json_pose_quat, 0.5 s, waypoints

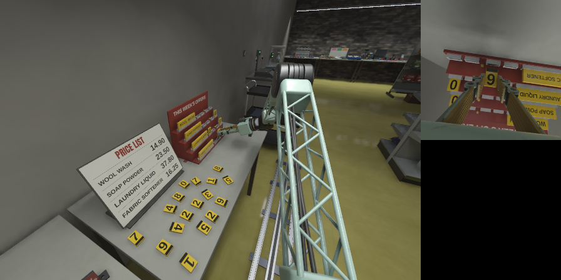R 1030 -332 87, 69 57 -44, -64 77 0, 38. Base. Head -23 32. Camera 63 175 689, 78 -33 -53, -39 -92 0
{"arm": {"position": [1.030, -0.332, 0.087], "rotation": [0.498, -0.291, 0.797, 0.179], "gripper": 0.038}, "base": [0.000, 0.000, 0.000], "head": [-0.403, 0.557]}

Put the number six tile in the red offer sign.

{"arm": {"position": [1.030, -0.332, 0.084], "rotation": [0.500, -0.287, 0.798, 0.175], "gripper": 0.037}}
